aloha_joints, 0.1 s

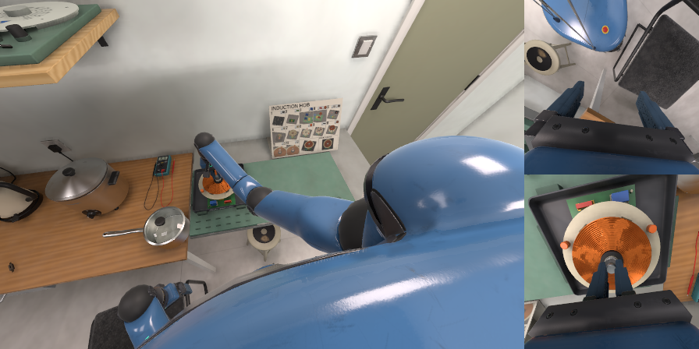R joints -16 37 66 0 -104 33, 623 -54 918, 0 1 -100, 28 96 0, 16. L joints 13 -34 137 0 -103 -2, 221 248 861, 0 0 -100, -20 98 0, 94. Torso joints 705. Base. Camera 94 -32 1620, 51 -26 -82, -45 -89 0
[0.230, -0.596, 2.396, 0.002, -1.803, -0.030, 1.00, -0.288, 0.654, 1.152, 0.006, -1.807, 0.578, 0.18, 0.705, 0.000, 0.000, 0.000]

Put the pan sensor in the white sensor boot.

[0.230, -0.596, 2.396, 0.002, -1.803, -0.030, 1.00, -0.288, 0.653, 1.140, 0.006, -1.794, 0.578, 0.00, 0.705, 0.000, 0.000, 0.000]
